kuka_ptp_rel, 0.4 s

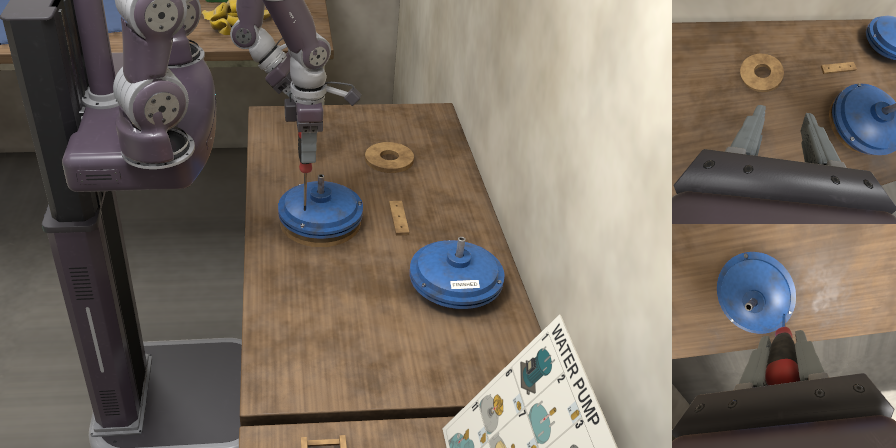R joints -25 7 38 108 0 27 -157, 337 -58 226, -1 -1 -100, 3 -100 1, 31. L joints 37 23 48 123 133 55 -15, 368 250 170, 68 -25 -69, -34 -94 0, 48. Torso joints 809. Base. Camera 261 -1403 1080, 8 79 -61, 100 -9 2

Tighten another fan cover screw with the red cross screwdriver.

R: PTP_REL {A1 0.02, A2 0.43, A3 0.50, A4 -0.07, A5 0.15, A6 -1.08, A7 -1.67}
R: GRIP(1.4)
